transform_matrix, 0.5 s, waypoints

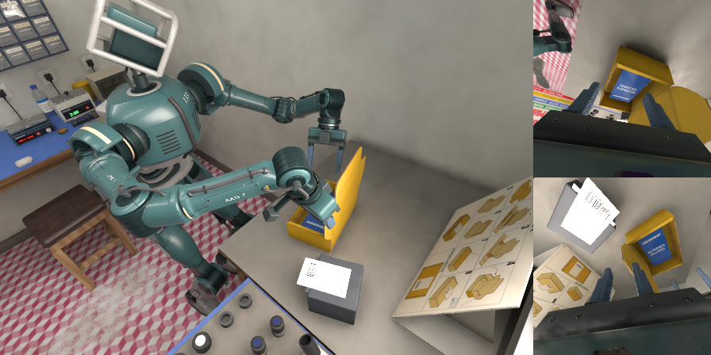R 624 -107 206, 16 34 -93, -91 42 0, 35. L 526 159 126, 5 -47 -88, 99 10 0, 78. Base. Camera 784 -533 729, -44 62 -65, 87 48 -12
right matrix: -0.390 -0.907 0.156 0.624 -0.841 0.420 0.340 -0.107 -0.374 0.002 -0.928 0.206; gripper: 0.035
left matrix: -0.090 0.994 0.054 0.526 0.874 0.105 -0.474 0.159 -0.477 0.004 -0.879 0.126; gripper: 0.078
base: 0.000 0.000 0.000

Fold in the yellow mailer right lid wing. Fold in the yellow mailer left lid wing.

right matrix: -0.391 -0.907 0.155 0.625 -0.841 0.421 0.340 -0.107 -0.373 0.002 -0.928 0.206
left matrix: -0.204 0.970 0.135 0.582 0.820 0.245 -0.518 0.230 -0.535 0.005 -0.845 0.169; gripper: 0.072
